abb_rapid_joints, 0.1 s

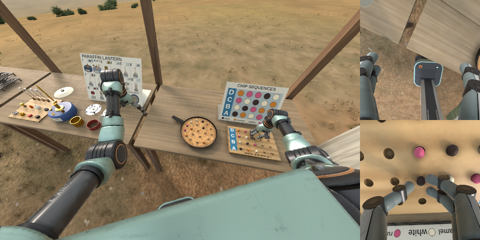R joints 14 47 50 47 -76 -95, 411 -636 50, 0 0 -100, 41 91 0, 18, tips 0 -18 145, 12 17 146, -12 17 146. L joints 48 -10 65 -7 -114 95, 628 150 267, 0 0 -100, 0 -100 0, 126, tips 0 75 145, 12 -74 147, -12 -74 147. Torso joints 859. Base. Camera 128 -20 793, 59 -14 -79, -23 -97 0
T_ROB_R: MoveAbsJ [14.3,46.6,49.9,46.5,-75.9,-94.7], vmax, fine, tool0;
T_ROB_R: g_MoveTo 17.6;
T_ROB_R: Set_thumb [0.0,-17.8,144.9];
T_ROB_R: Set_index [11.5,16.7,146.2];
T_ROB_R: Set_middle [-11.5,17.0,146.3];
T_ROB_L: MoveAbsJ [48.5,-10.3,65.2,-7.4,-113.9,94.8], vmax, fine, tool0;
T_ROB_L: g_MoveTo 126.1;
T_ROB_L: Set_thumb [0.0,75.1,145.4];
T_ROB_L: Set_index [11.5,-74.1,146.5];
T_ROB_L: Set_middle [-11.5,-74.1,146.5];
Set_torso [859.3];
Set_base [0.0,0.0,0.0];

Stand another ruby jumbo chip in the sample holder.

T_ROB_R: MoveAbsJ [11.8,48.7,56.2,48.6,-78.9,-91.2], vmax, fine, tool0;
T_ROB_R: g_MoveTo 17.8;
T_ROB_R: Set_thumb [0.0,-18.0,144.9];
T_ROB_R: Set_index [11.5,17.0,146.1];
T_ROB_R: Set_middle [-11.5,17.2,146.2];
Set_base [0.2,0.1,0.0];
